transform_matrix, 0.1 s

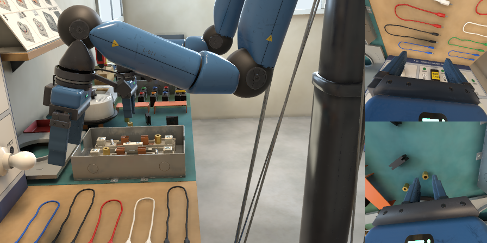R 495 -301 65, -1 0 -100, 12 99 0, 32. L 526 305 203, 24 5 -97, -1 100 5, 94. Base. Camera 303 926 475, 0 -94 -35, -100 1 -3
right matrix: -0.993 0.116 -0.006 0.495 0.116 0.993 0.003 -0.301 0.006 0.002 -1.000 0.065; gripper: 0.032
left matrix: -0.971 -0.007 0.240 0.526 0.005 0.999 0.049 0.305 -0.241 0.049 -0.969 0.203; gripper: 0.094
base: 0.000 0.000 0.000

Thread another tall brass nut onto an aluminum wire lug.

right matrix: -0.999 -0.041 0.002 0.496 -0.041 0.999 -0.001 -0.305 -0.002 -0.001 -1.000 0.062
left matrix: -0.971 -0.007 0.241 0.526 0.005 0.999 0.049 0.305 -0.241 0.049 -0.969 0.203
